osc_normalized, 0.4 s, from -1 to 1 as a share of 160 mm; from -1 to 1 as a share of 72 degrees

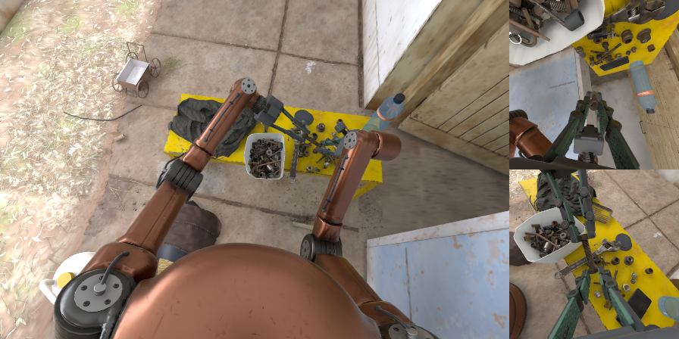R 687 -187 613, 37 37 -85, 91 -35 24, 20. L 714 -99 639, -23 -87 -43, 84 -40 37, 21. Camera 249 8 1422, 36 5 -93, 15 -99 0

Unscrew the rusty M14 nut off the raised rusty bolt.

[0.000, 0.000, 0.000, 0.000, 0.000, 0.000, 1.00, 0.000, 0.000, 0.005, 0.153, 0.606, 0.297, 0.75]
